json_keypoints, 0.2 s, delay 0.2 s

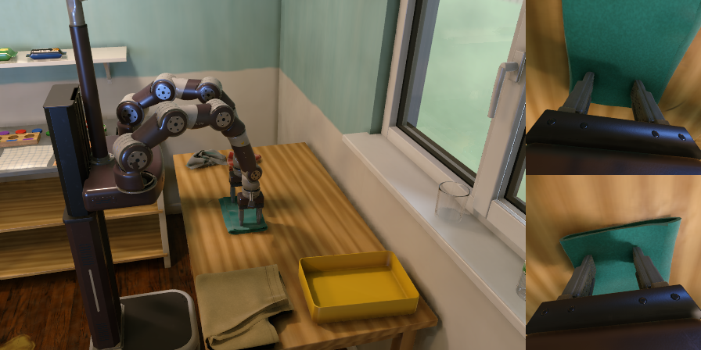R 458 -79 25, -3 1 -100, -100 0 3, 58. L 456 91 25, -3 0 -100, -100 0 3, 58. Base. Camera 145 -1558 1074, 21 85 -49, 97 -23 1
{"right": {"points": [461.7, -79.8, 144.6, 496.7, -79.0, 23.5, 418.9, -78.8, 26.0]}, "left": {"points": [459.6, 90.8, 144.7, 416.8, 91.0, 26.0, 494.5, 91.1, 23.5]}, "base": [0.0, 0.0, 0.000]}

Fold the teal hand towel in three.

{"right": {"points": [453.4, -80.6, 143.3, 494.6, -80.0, 21.8, 403.7, -79.8, 25.0]}, "left": {"points": [450.8, 90.6, 143.7, 401.6, 90.7, 25.2, 492.3, 90.9, 22.3]}}
